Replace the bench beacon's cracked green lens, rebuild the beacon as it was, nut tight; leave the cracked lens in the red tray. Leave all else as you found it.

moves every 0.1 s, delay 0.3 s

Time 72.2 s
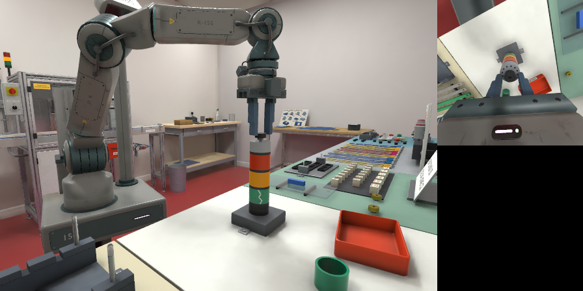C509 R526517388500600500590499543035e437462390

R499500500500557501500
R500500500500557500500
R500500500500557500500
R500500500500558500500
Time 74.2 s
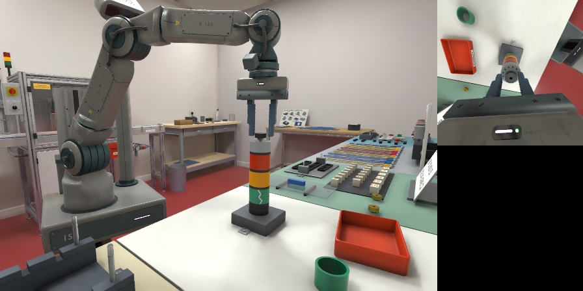C509 R526518388500600500412500547035e441456412

R500500500500555500500
R499500500500541500500
R499500500500526500500
R500501500500517501500
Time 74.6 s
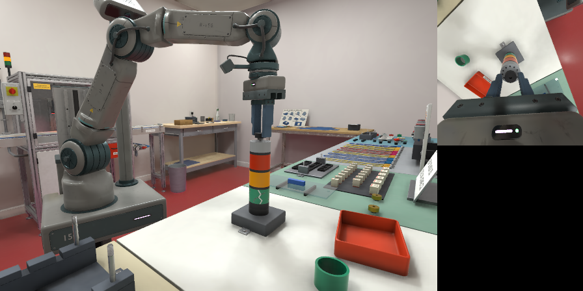C509 R527518388500600500474500597035e442456415

R500501499500514501500e506501512
R500500500500508500500
R500499501
hold
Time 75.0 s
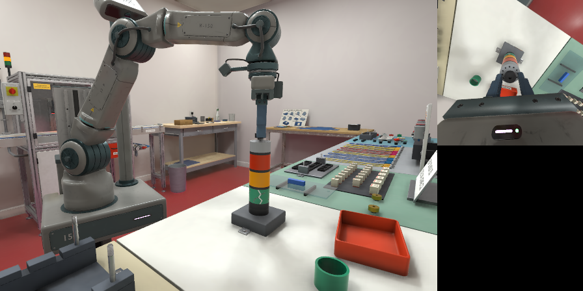C509 R526518388500600500519500598035e443456417

hold
R500500501500488500465
R500500500500474500500
R500499500500459500500
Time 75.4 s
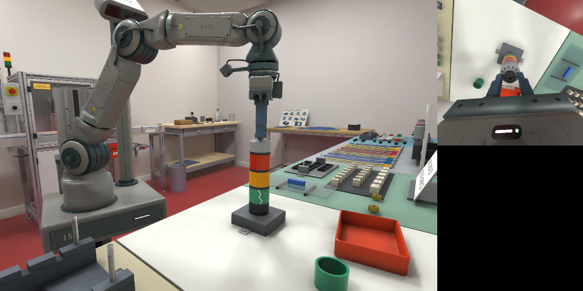C509 R526518388500600500526500597035e444455420

R500499500500449500500
R500499500500444499500
R500499499500443499500
R500499499500443500500
